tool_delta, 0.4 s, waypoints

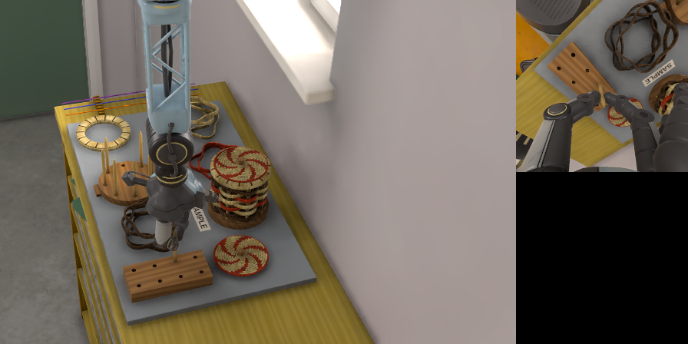R -85 1199 1186, 3 99 10, 37 -10 93, 2, tips 0 -13 176, 30 120 160, 0 12 177, -30 121 160. Base. Camera 1315, 4 65 76, 100 -7 0

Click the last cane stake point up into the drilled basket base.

R501504470500500500498t500520490i500487509m500469483r500487509 B500500500
